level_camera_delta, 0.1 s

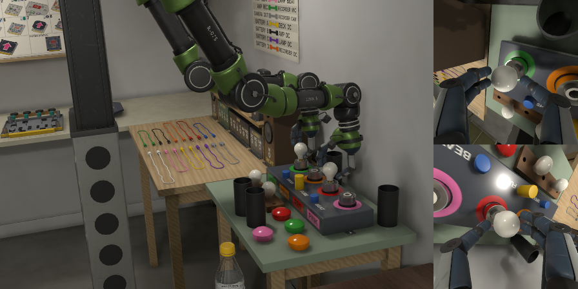R 312 584 1550, -34 88 32, -64 -47 61, 49, tips 0 -34 145, 12 32 147, -12 32 147. L 253 584 1760, -16 88 44, 31 47 -83, 48, tips 0 33 145, 12 -32 146, -12 -33 146. Base. Camera 713, -2 30 95, 100 6 0

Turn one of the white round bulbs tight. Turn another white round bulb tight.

R500500500500500500491t500504501i500495500m500495500 L500500500500500500492t500496500i500504500m500505500 B500500500
